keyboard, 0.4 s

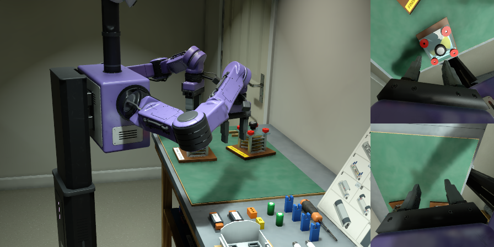R 170 497 1427, 0 100 0, -90 0 -44, 60. L 39 488 1699, 0 100 0, -45 0 -89, 52. Base. Camera 673, 0 30 95, 100 -2 0

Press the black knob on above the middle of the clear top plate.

L> a39 r17 w89
